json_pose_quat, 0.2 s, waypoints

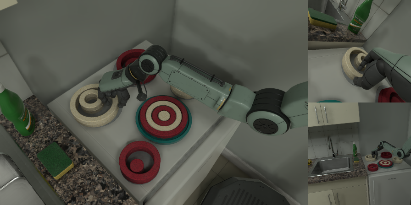R 751 151 906, 4 3 -100, 90 44 5, 14, tips 20 33 148, 21 80 150, 8 52 90, -13 49 80. Base. Camera 358 485 1614, 32 -49 -81, -81 -59 3
{"arm": {"position": [0.751, 0.151, 0.906], "rotation": [0.011, 0.529, 0.848, 0.023], "gripper": 0.014, "thumb": [0.020, 0.033, 0.148], "index": [0.021, 0.080, 0.150], "middle": [0.008, 0.052, 0.090], "ring": [-0.013, 0.049, 0.080]}, "base": [0.000, 0.000, 0.000]}

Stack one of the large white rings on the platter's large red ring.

{"arm": {"position": [0.750, 0.151, 0.898], "rotation": [0.013, 0.529, 0.848, 0.023], "middle": [0.008, 0.053, 0.089]}}
